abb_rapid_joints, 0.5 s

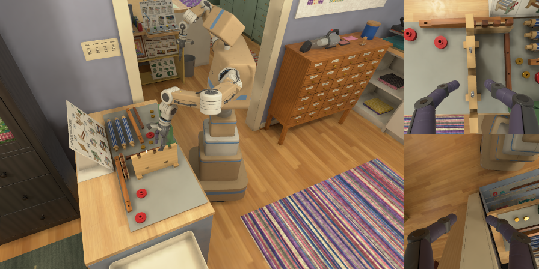R joints 152 57 -124 135 -80 26 72, 308 -349 300, 16 0 -99, -1 100 0, 50, tips 0 -34 146, 0 33 147. L joints 128 64 -130 109 -71 -4 -117, 415 465 199, 29 12 -95, 37 -93 0, 43, tips 0 30 146, 0 -29 147. Torso joints 494. Base. Camera 258 1354 1116, -6 -72 -69, -100 5 3
T_ROB_R: MoveAbsJ [151.8,57.3,-124.2,134.9,-79.5,25.5,71.6], vmax, fine, tool0;
T_ROB_R: g_MoveTo 49.8;
T_ROB_R: Set_thumb [0.0,-33.6,145.8];
T_ROB_R: Set_index [0.0,32.8,146.6];
T_ROB_L: MoveAbsJ [128.0,63.6,-130.1,108.5,-70.7,-3.8,-116.9], vmax, fine, tool0;
T_ROB_L: g_MoveTo 43.0;
T_ROB_L: Set_thumb [0.0,30.3,145.7];
T_ROB_L: Set_index [0.0,-29.3,146.5];
Set_torso [494.5];
Set_base [0.0,0.0,0.0];

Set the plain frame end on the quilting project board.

T_ROB_R: MoveAbsJ [151.9,57.3,-124.1,134.8,-79.5,25.6,71.6], vmax, fine, tool0;
T_ROB_R: g_MoveTo 50.4;
T_ROB_R: Set_thumb [0.0,-34.2,146.0];
T_ROB_R: Set_index [0.0,33.2,146.7];
T_ROB_L: MoveAbsJ [119.8,63.4,-126.9,104.8,-67.3,-6.9,-119.5], vmax, fine, tool0;
T_ROB_L: g_MoveTo 43.3;
T_ROB_L: Set_thumb [0.0,30.6,145.8];
T_ROB_L: Set_index [0.0,-29.7,146.6];
